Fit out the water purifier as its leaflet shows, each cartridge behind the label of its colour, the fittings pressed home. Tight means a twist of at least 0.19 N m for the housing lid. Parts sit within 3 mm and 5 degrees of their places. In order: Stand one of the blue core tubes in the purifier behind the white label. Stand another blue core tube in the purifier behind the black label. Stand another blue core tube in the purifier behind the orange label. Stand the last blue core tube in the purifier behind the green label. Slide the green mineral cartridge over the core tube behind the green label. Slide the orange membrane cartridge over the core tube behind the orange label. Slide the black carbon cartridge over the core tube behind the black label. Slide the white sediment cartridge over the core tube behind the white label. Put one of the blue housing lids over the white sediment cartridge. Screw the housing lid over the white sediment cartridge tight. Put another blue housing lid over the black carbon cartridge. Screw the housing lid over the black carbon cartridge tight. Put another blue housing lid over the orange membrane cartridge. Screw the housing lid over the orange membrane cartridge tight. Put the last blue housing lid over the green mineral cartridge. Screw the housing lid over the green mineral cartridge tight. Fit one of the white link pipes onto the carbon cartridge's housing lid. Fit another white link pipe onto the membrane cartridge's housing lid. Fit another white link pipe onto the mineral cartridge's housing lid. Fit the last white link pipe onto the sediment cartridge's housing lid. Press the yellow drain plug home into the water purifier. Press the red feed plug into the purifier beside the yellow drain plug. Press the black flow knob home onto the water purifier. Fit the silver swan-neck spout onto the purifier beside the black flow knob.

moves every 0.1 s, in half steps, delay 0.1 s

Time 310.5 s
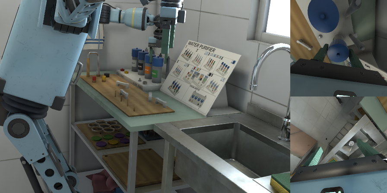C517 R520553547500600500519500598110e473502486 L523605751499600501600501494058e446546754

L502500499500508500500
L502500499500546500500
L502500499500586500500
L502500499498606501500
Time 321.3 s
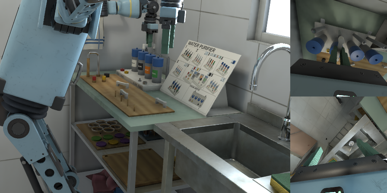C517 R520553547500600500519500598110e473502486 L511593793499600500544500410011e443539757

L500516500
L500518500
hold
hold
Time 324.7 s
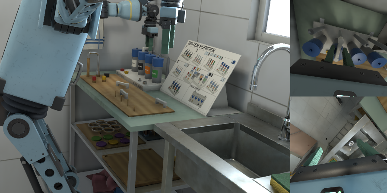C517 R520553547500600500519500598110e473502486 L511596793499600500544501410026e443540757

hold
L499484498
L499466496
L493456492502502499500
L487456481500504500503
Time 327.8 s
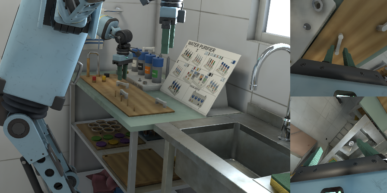C517 R520553547500600500519500598110e473502486 L478628736500600500443500418029e412544762

L500528500
L500516500
L500506500
L500502500
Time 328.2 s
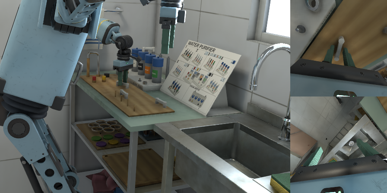C517 R520553547500600500519500598110e473502486 L479633736500600500443500418029e413545762

hold
L500500500500500500471
hold
hold
hold
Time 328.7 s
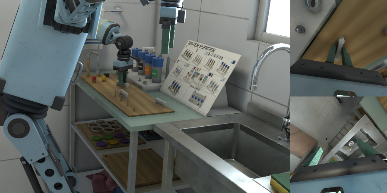C517 R520553547500600500519500598110e473502486 L478633736500600500443500418011e413545762

hold
hold
L500482500
L501458502
L509428507500496500500
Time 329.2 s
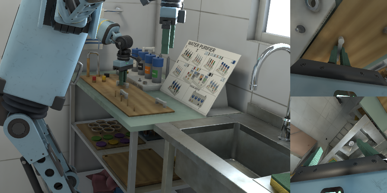C517 R520553547500600500519500598110e473502486 L479631736500600500443500418011e412544762

L519406517500490500500
L534396530500478500500
L548396544500464500500
L561406557498450501500
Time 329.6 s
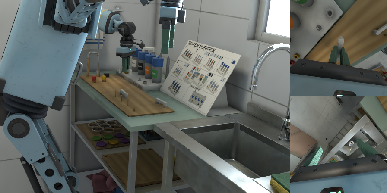C517 R520553547500600500519500598110e473502486 L484610741501600500454501411011e412539763

L571416568500440500500
L580426573500432500500e565492498
L582434575500430500500
L583440576500430500500
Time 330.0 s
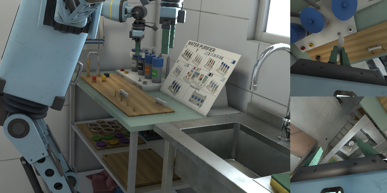C517 R520553547500600500519500598110e473502486 L501593756500600500499500400011e425538762

L583450576502436499500
L571468568502452499500
L558488554502470499500
L536512534502486499500
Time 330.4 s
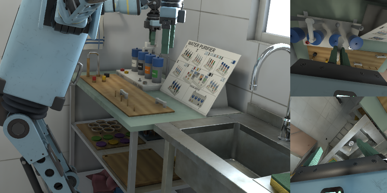C517 R520553547500600500519500598110e473502486 L517583770500600499540499408011e443537757

L516530515
L505530507
L501518504
L500508500
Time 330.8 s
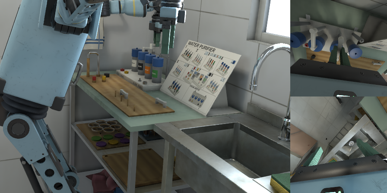C517 R520553547500600500519500598110e473502486 L521588774500600500543500410011e446538756

hold
L498502501
hold
hold
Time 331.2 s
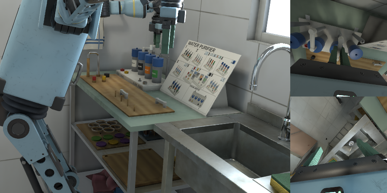C517 R520553547500600500519500598110e473502486 L521589774500600500543500410011e445538756

hold
L500514500
L498530501
L498532501
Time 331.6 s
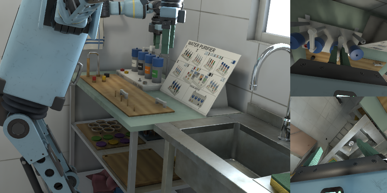C517 R520553547500600500519500598110e473502486 L521592774500600500543500410011e445540756

L499526503
L500518500
L500512500
L500508500
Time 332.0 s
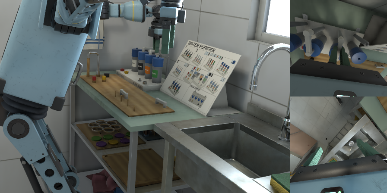C517 R520553547500600500519500598110e473502486 L521595774500600500543500410011e445541756

L500508500501498502500
hold
hold
L500514500
L500518500
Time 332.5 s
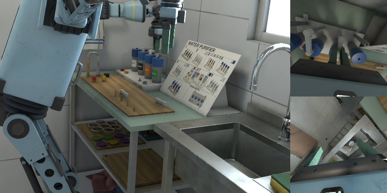C517 R520553547500600500519500598110e473502486 L521595774500600501544501410011e445541756

L500522500
L500524500
L498524501
hold
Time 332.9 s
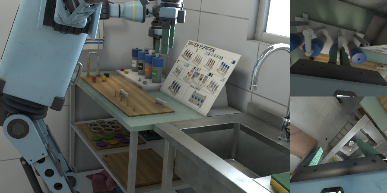C517 R520553547500600500519500598110e473502486 L521595774500600501544501410011e446541756

L498516501
L498508501
L498506501
hold
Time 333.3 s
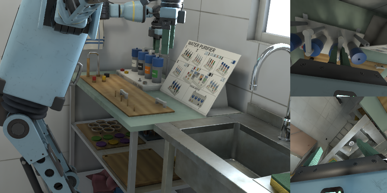C517 R520553547500600500519500598110e473502486 L521595774500600500544501410011e445541756

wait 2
L498502501
L498498501
L498496501
hold
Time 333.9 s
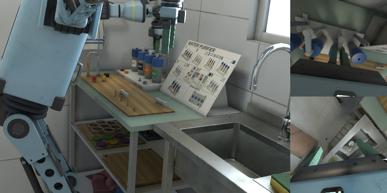C517 R520553547500600500519500598110e473502486 L521595774500600500544500410011e445541756

L498494501
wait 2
L498498501
L498500501500502500515
hold
L500500500500500500500
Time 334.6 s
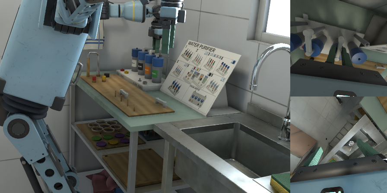C517 R520553547500600500519500598110e473502486 L520595774500600500543500410026e445541756

hold
hold
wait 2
L500482500
L501464497
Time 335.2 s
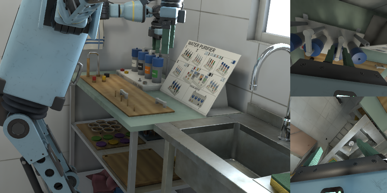C517 R520553547500600500519500598110e473502486 L520595774500600500543501410026e445541756

L500458483500502500500
L502464463500504500503
L507480430500514500500
L508498399500526500500
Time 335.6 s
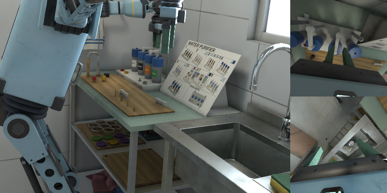C517 R520553547500600500519500598110e473502486 L521587768500600501541501409029e444539757

L509514382500540500500e506504498
L510522375500550500500
L511526373498556501500
L510528373499560503500
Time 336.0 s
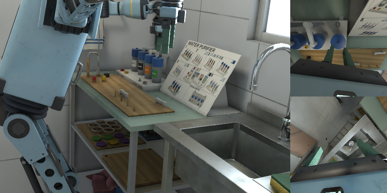C517 R520553547500600500519500598110e473502486 L522590742500600501510501401029e447541755

L510528373500562500500
L510528373500562500500
L510528373498560501500
L510528373498560501500
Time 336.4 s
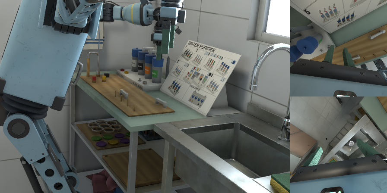C517 R520553547500600500519500598110e473502486 L524596714500600501464501407029e456545749

L510530375500560500500e560514455
L510534375500556500500e564514447
L511540377498552501500
L509552384498544501500
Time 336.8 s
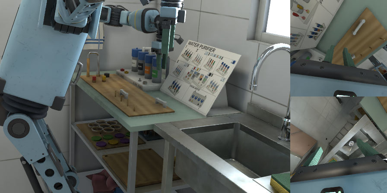C517 R520553547500600500519500598110e473502486 L525603687500600500428500431029e470549738

L509564401500530500500
L506572421500518500500
L503566456
L501554485
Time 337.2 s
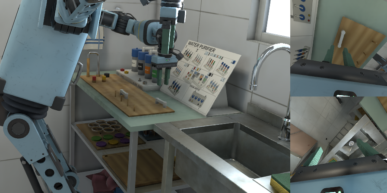C517 R520553547500600500519500598110e473502486 L526617667499600500415500447029e477557726

L499534498499500498500
L499518498
hold
L500502500
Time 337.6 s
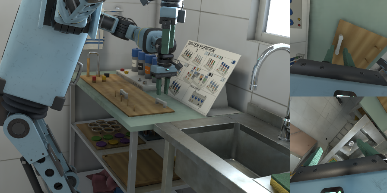C517 R520553547500600500519500598110e473502486 L526623666500600500415500447029e477559725

hold
hold
hold
L496518501
L495536504
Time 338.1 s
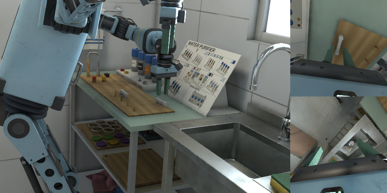C517 R520553547500600500519500598110e473502486 L526624666500600500415500447029e476560725

L495544504
L499538503500502500500
L498528501
L500516500500500500500
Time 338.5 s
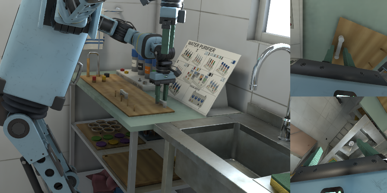C517 R520553547500600500519500598110e473502486 L525632667500600500415500448029e475564725

hold
hold
L500500500500500500471
hold
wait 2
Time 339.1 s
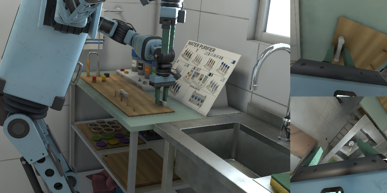C517 R520553547500600500519500598110e473502486 L525634667500600500415500448029e475564724

hold
hold
hold
hold
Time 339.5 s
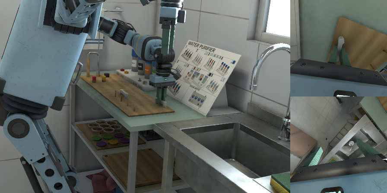C517 R520553547500600500519500598110e473502486 L525634667500600500415500448011e475564724

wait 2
L500482500
L499460504
L502432516500496500500
L501412532500492500500
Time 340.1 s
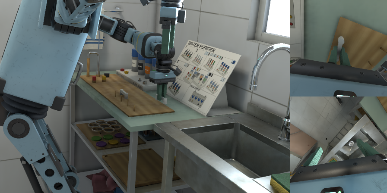C517 R520553547500600500519500598110e473502486 L525625668500600500415500447011e475560727

L501404557500480500500
L501410580501466502500
L501420597501454502500
L502430606500444500500
